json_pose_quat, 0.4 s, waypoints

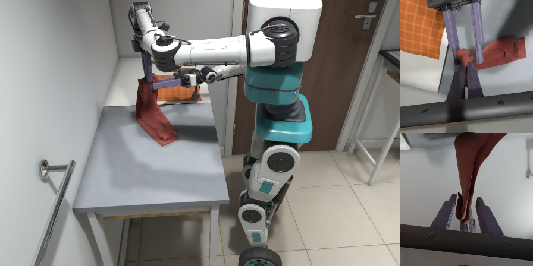R 500 -3 938, 78 62 7, -61 73 29, 44. L 515 0 971, 0 0 -100, -62 78 0, 6. Base. Camera 125 1096 1564, 13 -79 -60, -99 -16 0
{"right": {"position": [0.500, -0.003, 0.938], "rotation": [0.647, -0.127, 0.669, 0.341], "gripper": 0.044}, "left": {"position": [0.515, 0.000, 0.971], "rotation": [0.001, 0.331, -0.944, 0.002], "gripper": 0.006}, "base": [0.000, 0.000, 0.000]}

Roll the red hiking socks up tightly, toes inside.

{"right": {"gripper": 0.004}, "left": {"position": [0.509, -0.005, 0.971], "rotation": [0.002, 0.331, -0.944, 0.002], "gripper": 0.004}}
